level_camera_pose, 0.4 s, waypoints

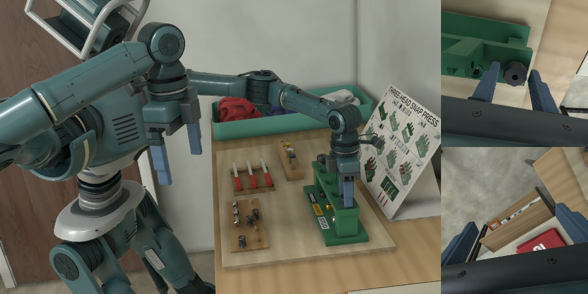R -109 325 727, 0 100 0, 38 0 92, 110. L 245 596 1007, 0 100 0, -3 0 -100, 41. Base. Camera 735, -5 39 92, 99 12 0
R473581432500600500538500592110 L561649502500600500497500400041 B500500500

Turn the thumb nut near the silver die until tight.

L561649502500600500576500435041 B500501500
